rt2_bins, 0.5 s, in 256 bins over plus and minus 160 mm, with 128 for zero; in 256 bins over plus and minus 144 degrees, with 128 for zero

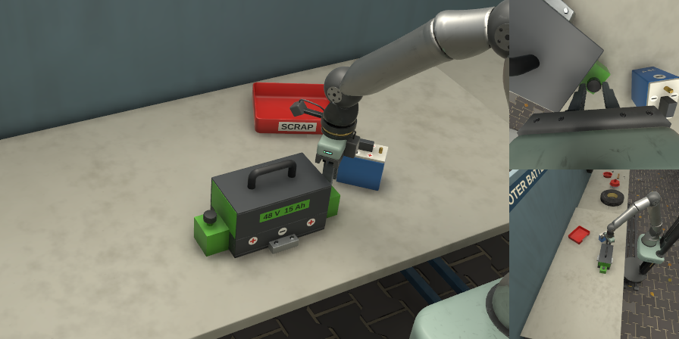R 468 177 926, 0 0 -100, 67 -74 0, 30. Camera -519 916 1918, 68 -39 -63, -45 -89 6

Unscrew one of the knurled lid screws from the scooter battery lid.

0 131 127 128 128 128 166 208
